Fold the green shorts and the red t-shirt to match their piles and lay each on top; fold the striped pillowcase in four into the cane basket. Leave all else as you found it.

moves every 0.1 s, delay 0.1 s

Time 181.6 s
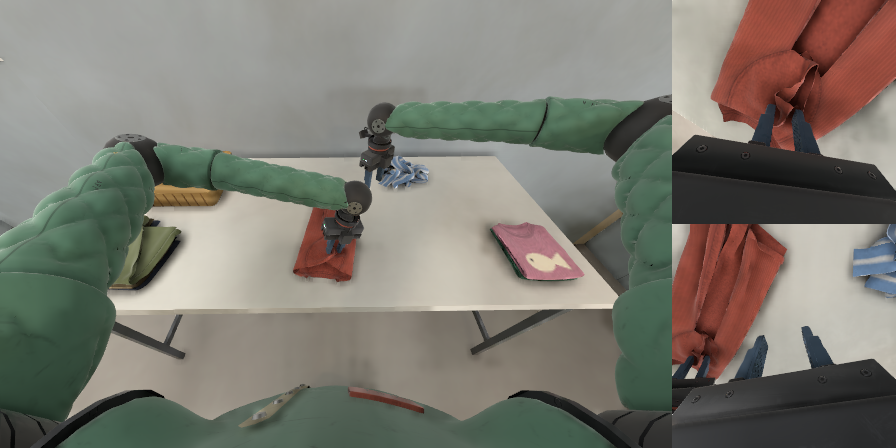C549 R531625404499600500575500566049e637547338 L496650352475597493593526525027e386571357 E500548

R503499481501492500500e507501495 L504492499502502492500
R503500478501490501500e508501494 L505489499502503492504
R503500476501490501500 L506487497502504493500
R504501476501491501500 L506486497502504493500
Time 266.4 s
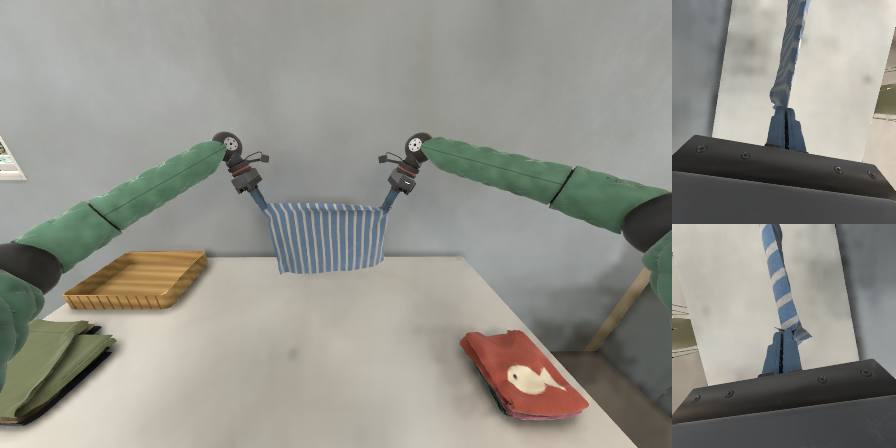C527 R540575429459591500502500600002e643543330 L439574431540591499497500400002e348566332 E500525

R501522520501500496500 L500524520501499504500e518505514
R501523517500500496500 L500524517501499504500e517506513
R501524515500501496500 L499526515500500504500
R500524513501501496500 L500525513500500504500
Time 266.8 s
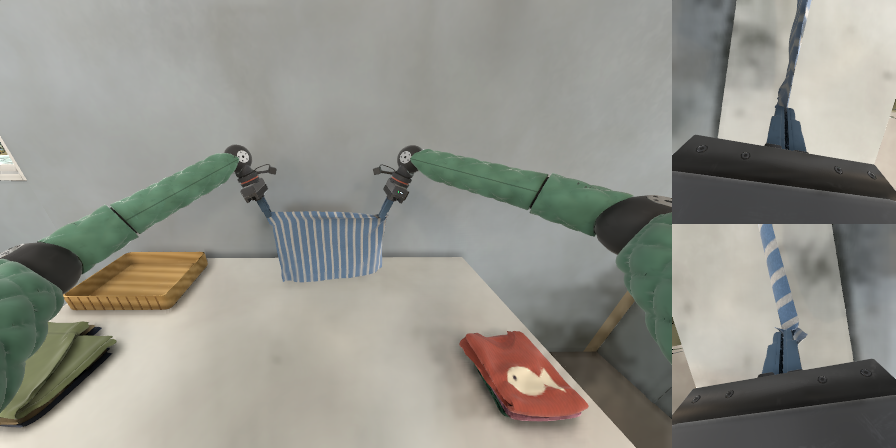C527 R540585437464593500502501600002e637545335 L439585440535594499498500400002e353568336 E500525

R501523510501500496500 L500525509501500504500
R501525504501500496500e487511510 L500526503501500504500
R501524492502500496500e495507504 L499523493503500504500
R500521481504500496500e504507498 L500522482504500504500
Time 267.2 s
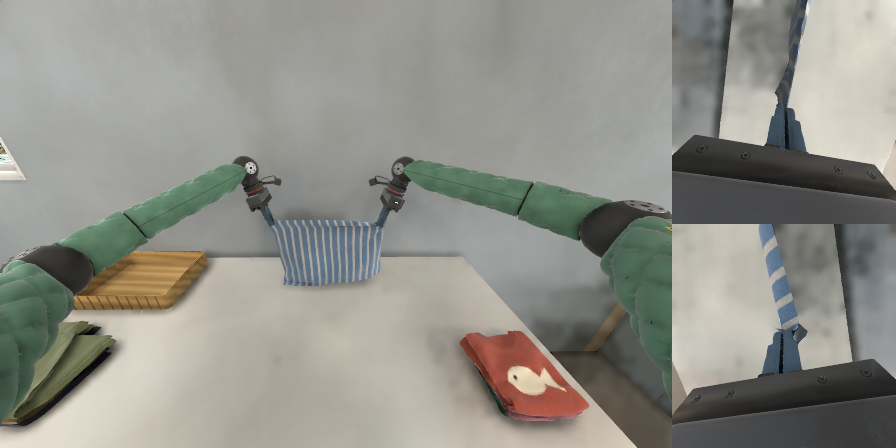C527 R540597440469595501502500600002e634549337 L439596443530595500498500400002e356571338 E500525

R501519473504501496500e509510495 L500521473504500504500
R501518470504501496500e510508494 L500519469504500504500
R501518469504500497500e510506493 L500519468504500503500
R501519467504500497500 L500519468504500502500e484511484
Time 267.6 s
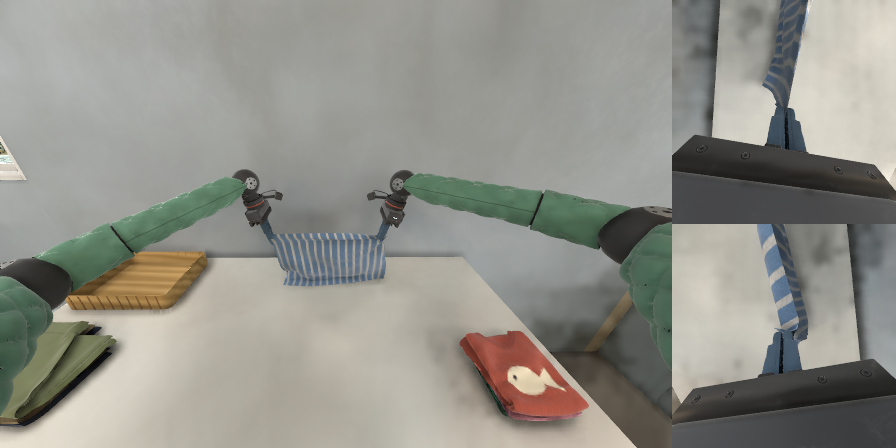C527 R540605431474596507502494600002e640550334 L439605433525597506498507400002e349575332 E500525

R500517466504500497500 L500517467504499502500e484509483
R500515465504500497500 L500515465504499502500e485506484
R501516464504500498500 L500518463503500502500
R501516465503501499500 L499516465503500502500
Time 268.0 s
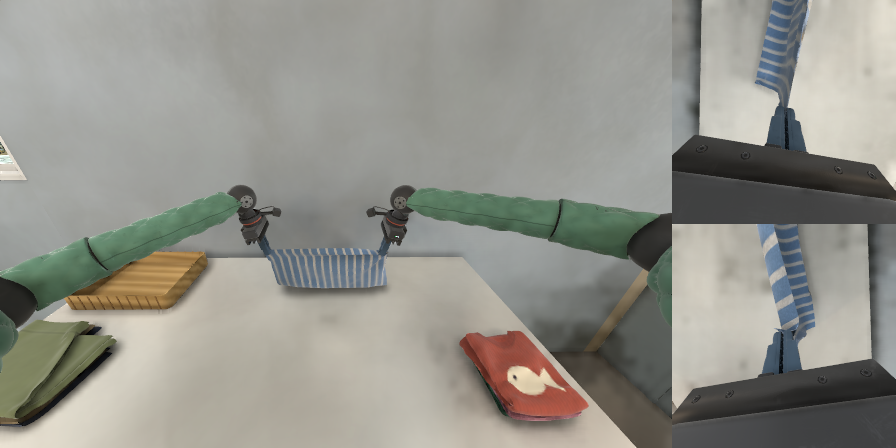C526 R540613417478597513502488599002e647551328 L439613419522597512498513401002e340577324 E500525

R501516465502501499500 L500516465503500501500
R501517465502500499500 L500517465
R500517465 L500518465501500500500
R500517465501500500500 L500517466501500500500
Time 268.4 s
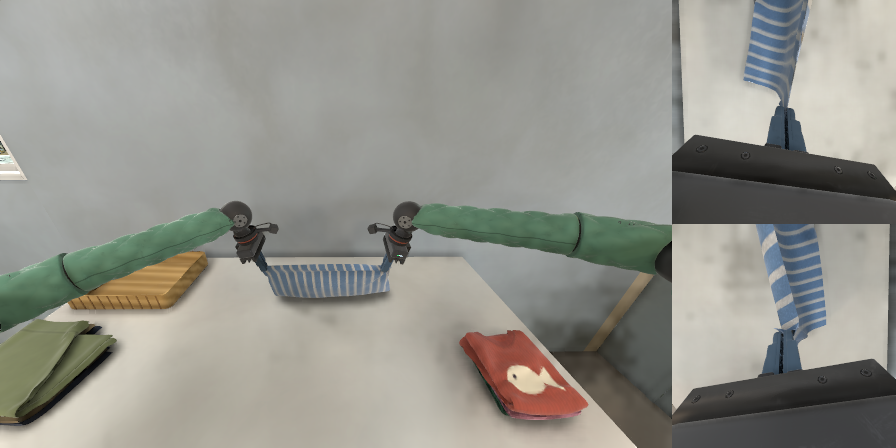C526 R540620403480597516502484599002e653554322 L438620406521597515498516401002e333581315 E500525

R501517467501500500500e507508493 L500517467501501500500
R501517469e506507494 L500518468
R501517471e505507495 L500518471
R501518473 L500518473500500500500
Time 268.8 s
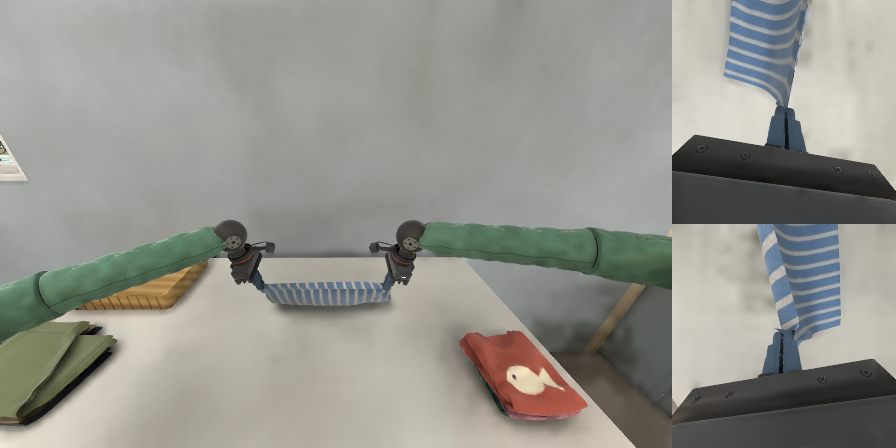C526 R539629391479596517502483599002e658558318 L438629393521596517498517402002e327584308 E500525

R501517478 L500517477
R500514481 L500514480
R501510486 L500510485
R501507489 L500507490
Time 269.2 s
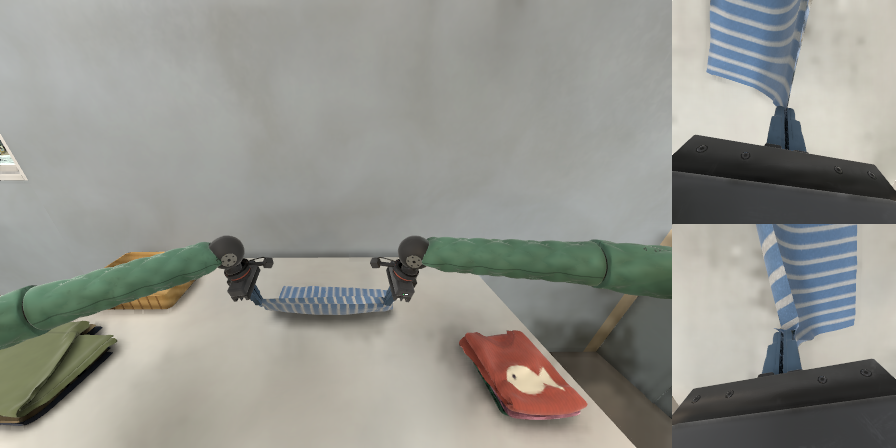C526 R539635382479596517502483599002e661560315 L438636385521596517498517402002e324586302 E500525

R501503494 L500502494
L500500497
hold
hold
hold
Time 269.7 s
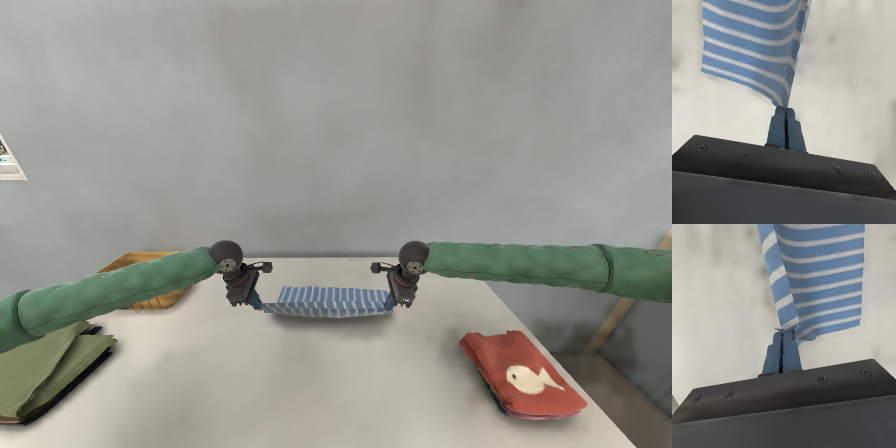C526 R539637381479596517502483599002e661562315 L438637383521596516498517402002e323586301 E500525

hold
E500510
E500532
E500557
E500568
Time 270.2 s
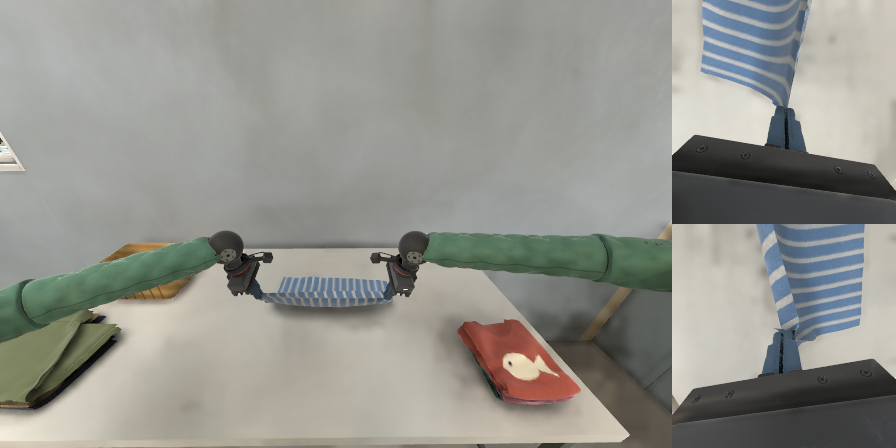C530 R539636381479596517502483599002e661560315 L438636383521596516498517402002e323585301 E500529

E500557
hold
hold
hold
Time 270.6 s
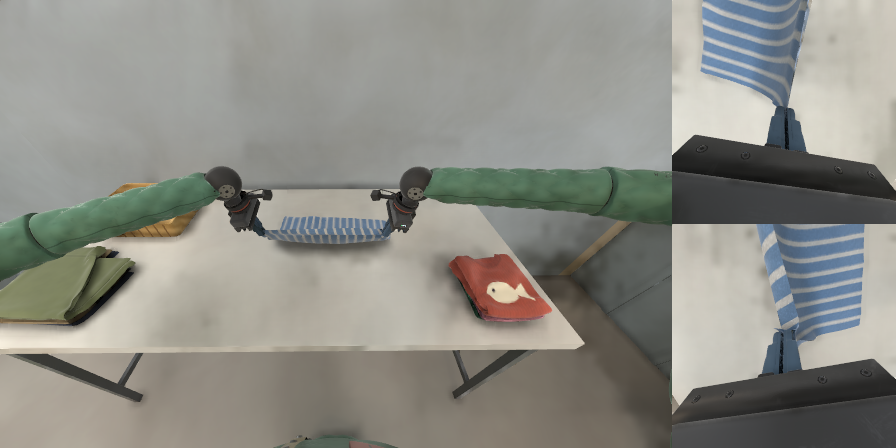C543 R539631382479596517502483599002e661555316 L438631385521596516498517402002e323580303 E500541

hold
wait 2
L500499500
R502499502500501500500 L501498504
R503499506499501500500 L502498509498500500500
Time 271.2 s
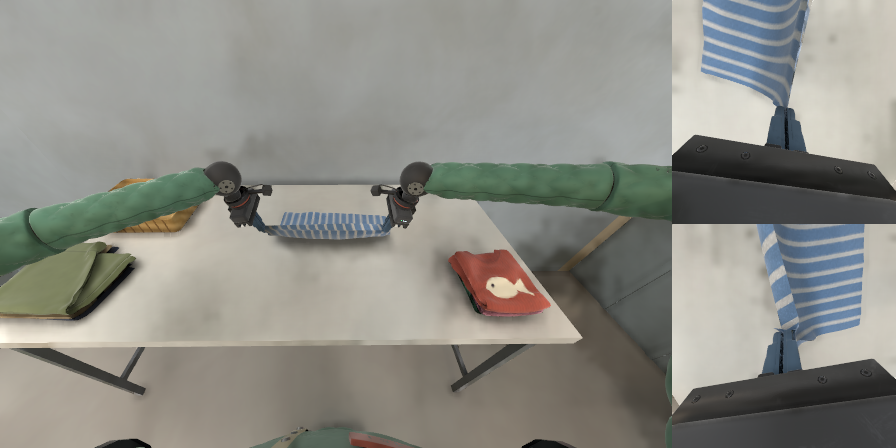C544 R539630382479596517502483599002e661555316 L438631385521596516498517402002e323580303 E500542

R504500511497501500500 L503497516497501500500
R504500514496501500500 L503497521496501501500e514500522
R504501517495502500500 L504497524495502501500
R505502518495502500500 L504497525495502500500
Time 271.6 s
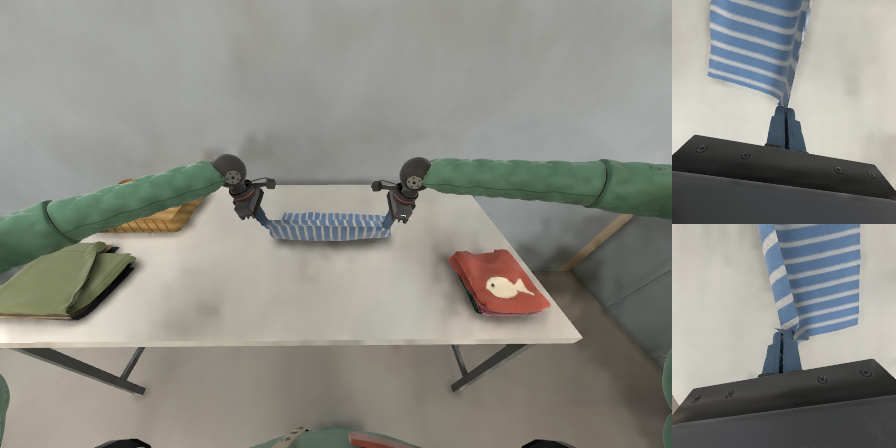C544 R540631387479597513503488599002e660555317 L439630392521597511496512401002e327580308 E500542

R505502519495502500500e487501514 L504499525495501500500
R504502519494501500500e486501515 L503499525495501501500
R504503520494501500500e484502517 L504501526494500501500
R504506522493500500500e482506518 L504503527493500501500
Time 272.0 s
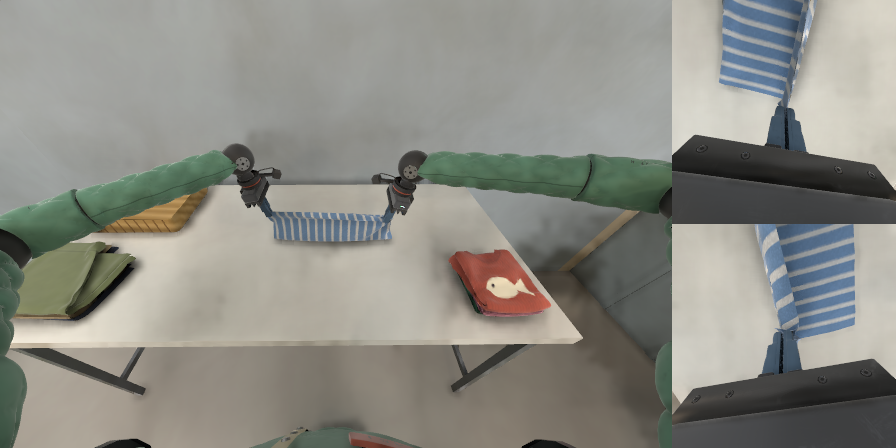C544 R542632396479598505505497600002e657555321 L441630403521598503494504400002e333580317 E500542

R505507522493500500500 L504506526493500501500
R504508522493500500500 L503506525493500500500
R504509520494500499500 L503508523494500500500
R503509520494500499500 L503508523494500501500
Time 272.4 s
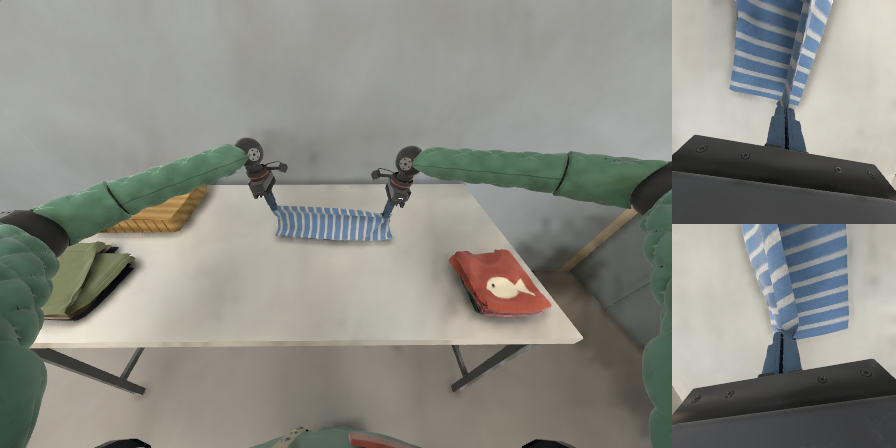C544 R544636405478597494505507600002e651557326 L442633414521598492494493400002e342582326 E500542

R503509519494500500500 L503509522494500501500
R503510519493500500500 L502511522494500501500
R503512517494500500500 L502514520494500501500e528506521
R503514517494501500500 L502516519494500501500e530506522
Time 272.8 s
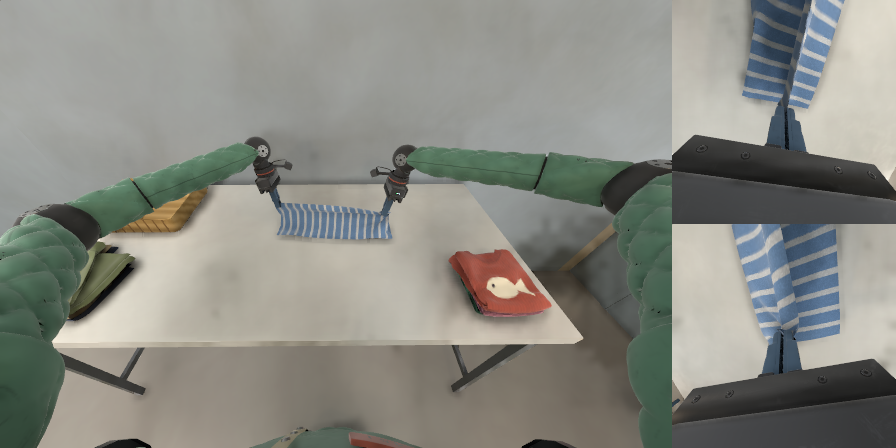C544 R545641413478596485505517598002e645561331 L444638424519597483494484401002e352584333 E500542

R503513515494501500500 L502516517495500500500e529508520
R502512513495500500500 L501515514495500500500e527508517
R501509509497500499500 L501511510496499501500
R501506505498500499500 L500507506
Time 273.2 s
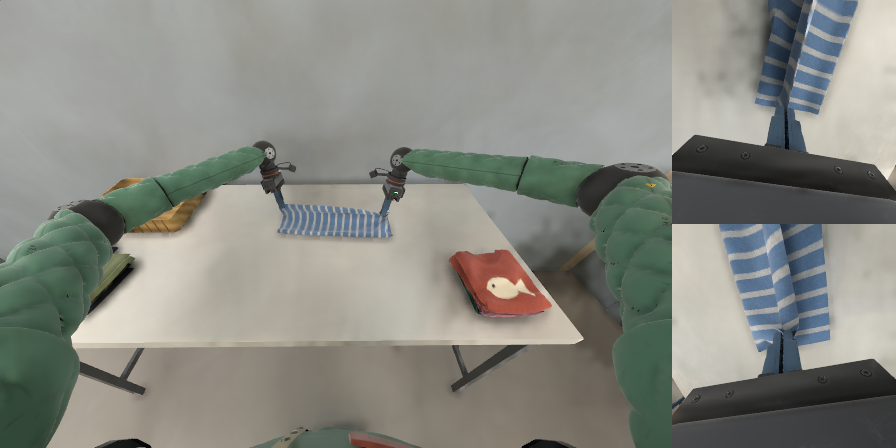C544 R546648420477595477506525597002e638565336 L445646431519595474495475403002e362586340 E500542

R501501502 L500502502
L499499500500500500500
R501498499500500500500
hold
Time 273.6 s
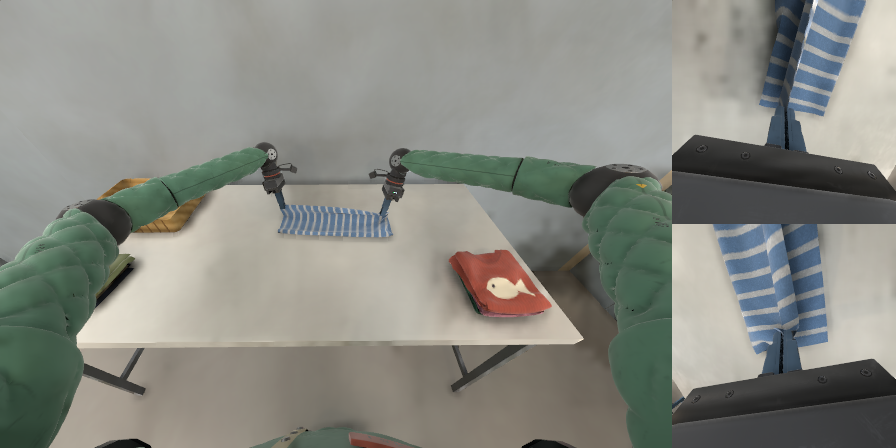C544 R546648420478595476505525597002e637566337 L445647432519595474495474403002e363587340 E500542

R501499500 L500499500
R501499503503500499500 L500500502
R502500507506500499500 L501500505
R504500511510500499500e498501501 L502501508
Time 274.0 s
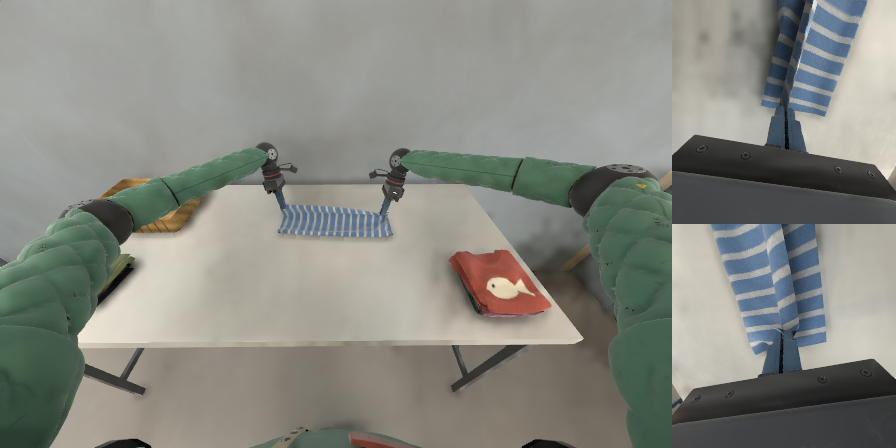C544 R546648422478595479505523597002e637566337 L445648433519595474495474403002e363587341 E500542

R505501513513500499500e500499500 L503503509
R503503512516500499500e502499499 L502506509
R502506510516500499500 L501508508
R501509506515500499500 L500510505
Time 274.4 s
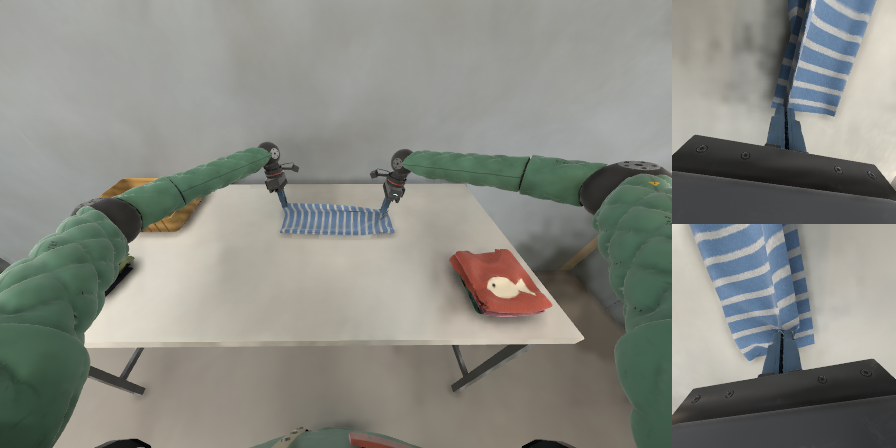C544 R547649427479598497505505600002e639563336 L446649437519595474495474404002e367587343 E500542

R500510503513500500500 L500511502
R499510498510500500500 L499510500
R499509495506500500500 L498508499e512504505
R500506494504501500500 L498506498e510502504
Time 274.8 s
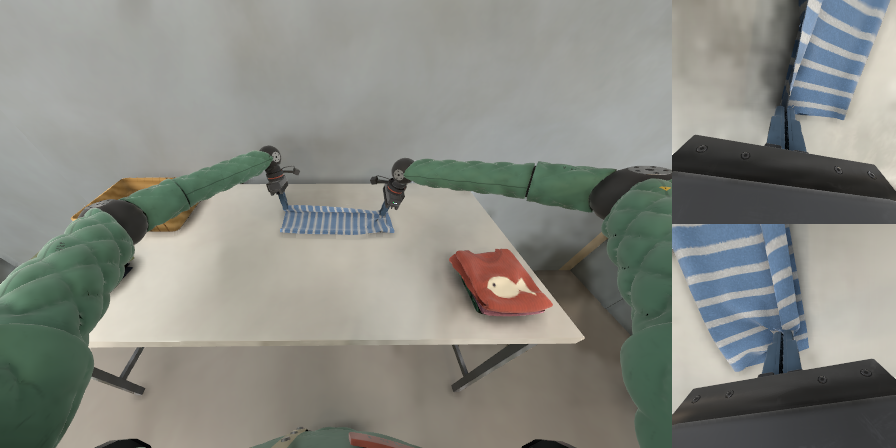C544 R547654428479597512505489599002e643565333 L446654438519595474495474404002e369589344 E500542

R500503494 L498504498
R500501496501500499500
hold
hold
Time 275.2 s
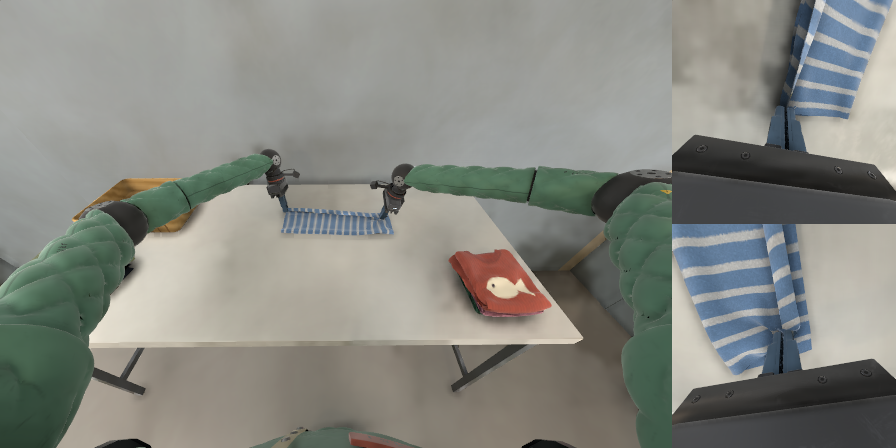C544 R547656426480597514505486599002e644566332 L446656438519595474495474403002e369590344 E500542

R500499499
hold
R500499499501500500510 L499498498500500500506
R501498499501500500506 L499499499
R501498500500500500514 L499499500500500500513
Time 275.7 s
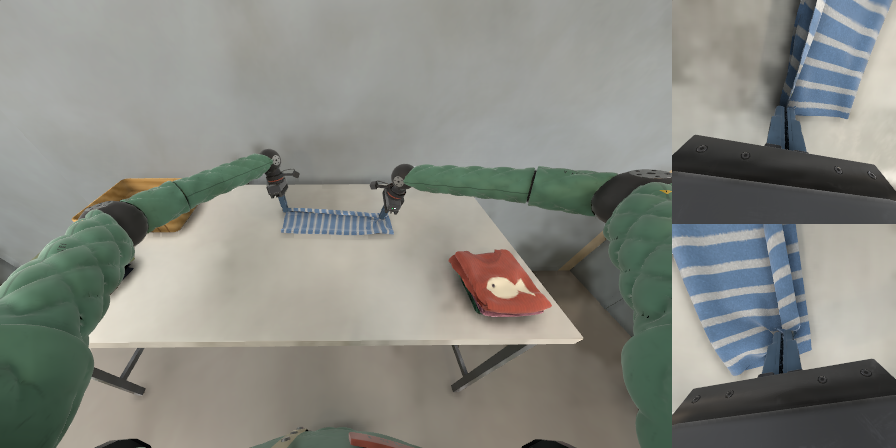C544 R547656426480597515505486599002e644566332 L446656438519595474495474403006e369590344 E500542

R500498502 L501498502
R500498503500500500525 L500498503500500500512
R501497505 L500498505
R502497506500501500515 L499497506500500500507
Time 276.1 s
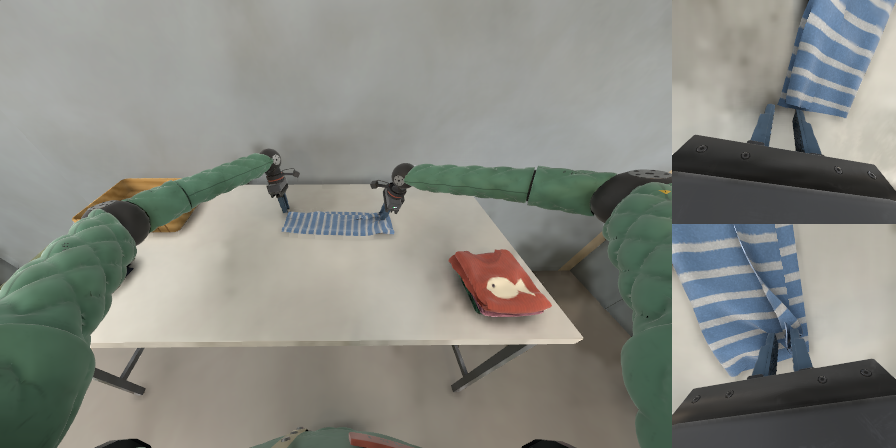C544 R547656428480597515505486599027e644566332 L446656439519594474495474404027e370590344 E500542

R503496509 L499496509502500500500
R504495511499500500505 L498496511503500500505
R504492513498500500500 L499494511503500500500
R504490513497499500506 L499490510504500500505
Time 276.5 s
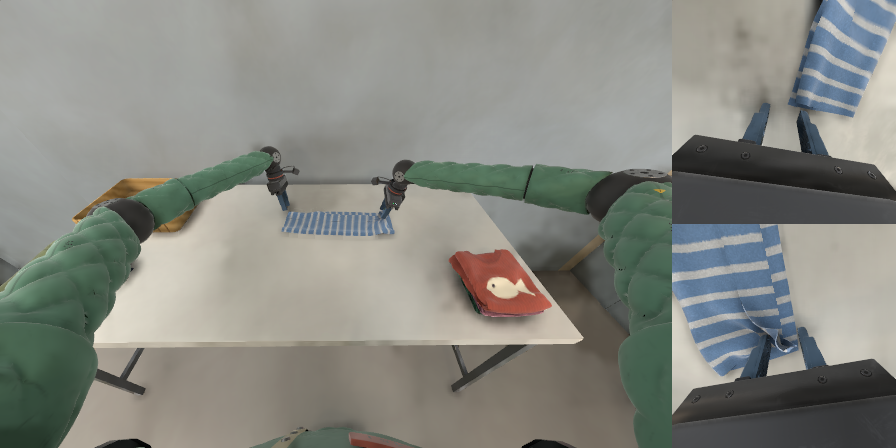C544 R549655432479597513506487599039e642566333 L445655444519595476495476403039e372589345 E500542

R502484510496497500500 L500484506506497500500
R499477505495494500503 L502477502507494500504
R496468502494493499500e482491514 L503469499507493500500
R495465501495494499500e482489514 L504465497507494500500e495488501
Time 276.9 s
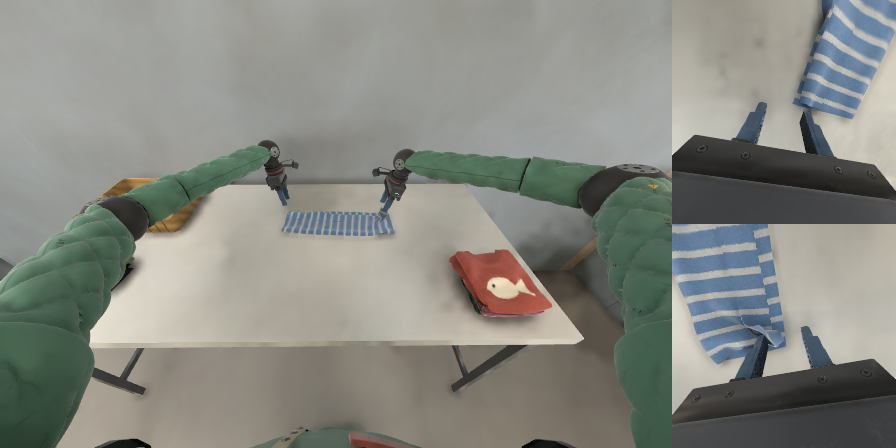C544 R549646436479598504499495600048e639563336 L446647446520597486501485401048e368586344 E500542

R494470501496495500500e484492512 L504468497506495500500
R496478500497496500500 L503476496504496500500
R499488499498498500500 L502487498
R499494499499500500503 L501495499500500500503
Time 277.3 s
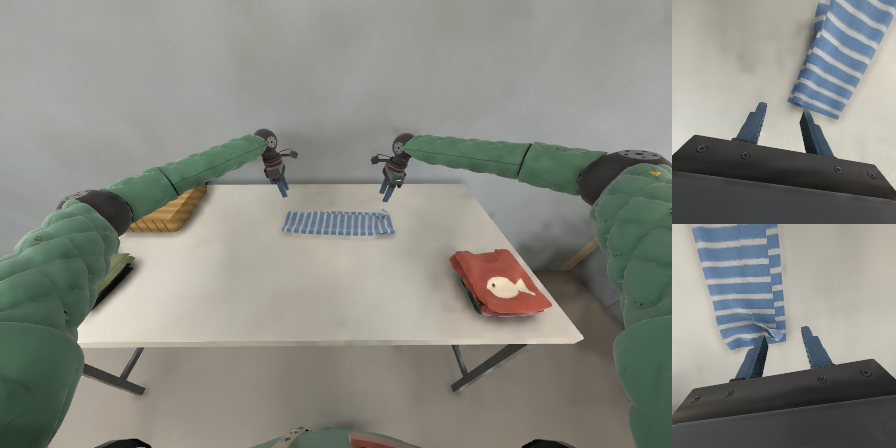C544 R548637437479598499493499600048e637559338 L447637445521598493507492401048e365582343 E500542

hold
R500499499
hold
hold
hold
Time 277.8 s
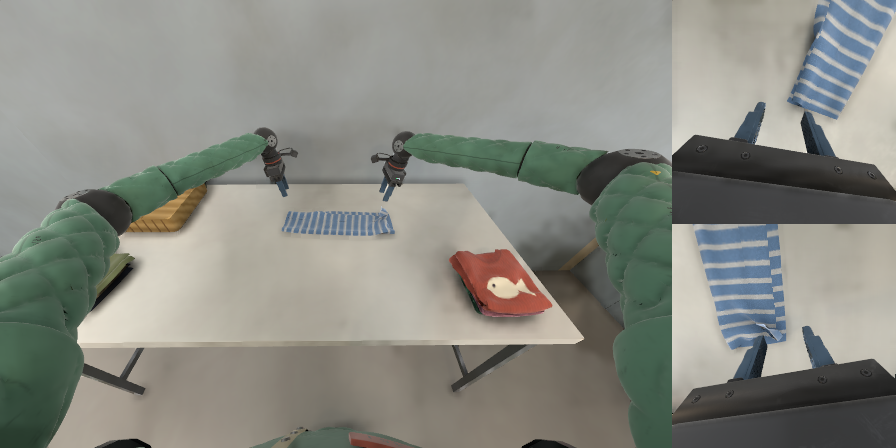C544 R548637436479598499494500600051e636559338 L447637445521598493506491401051e365581343 E500542

L500498499
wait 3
R499498499
R499498500
hold
hold
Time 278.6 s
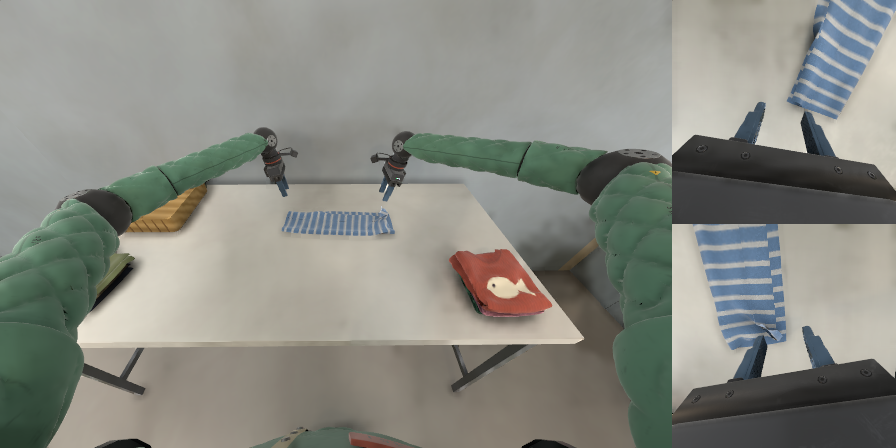C544 R547637437479598499494500600051e636559338 L447637445521598493506491401051e365581343 E500542

hold
R503497501500496500500 L508496498499497500500
R506496504500492500500 L516494497498493500497
R509495508500489500500 L525492497497490501500
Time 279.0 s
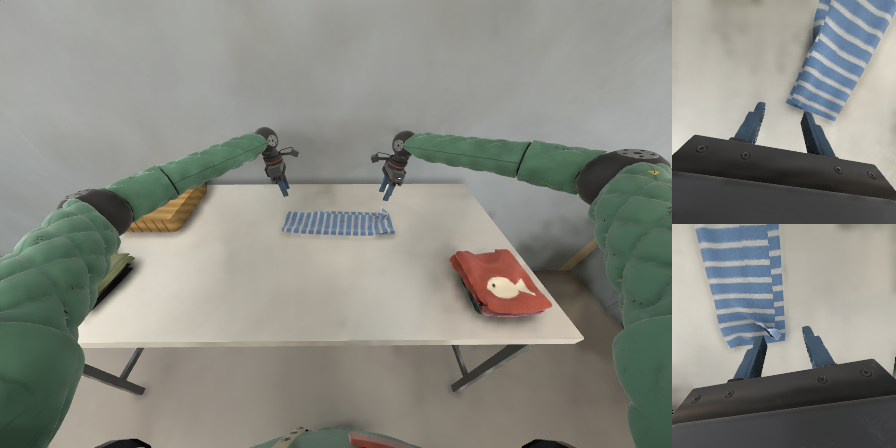C544 R548636437479598498490500599051e636559338 L449636445521597492509490401051e365581343 E500542

R511495510500486500500 L530491496496487501500
R513494511500484501500 L536490495495486501500e528499516
R514494511500482501500 L539491494495484501500
R513494510500482500500 L540492494495484502500
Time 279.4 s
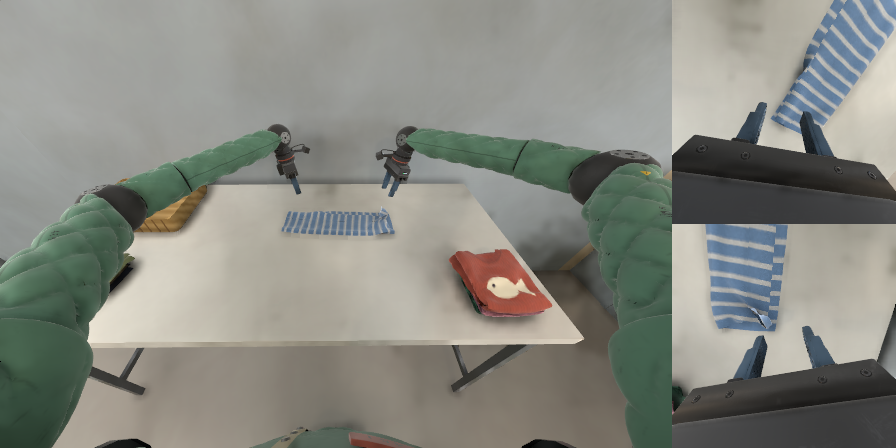C544 R553635442479598493470500595051e634560339 L462633443521597490527485405048e371581347 E500542

R512495509500481500500e480505513 L540493494495483502496
R511495509500481500500e479503513 L539493495495483501500
R511496508500482500500e480505512 L539495494495483501500
R508497505500482500500e481505510 L540496493495484501500
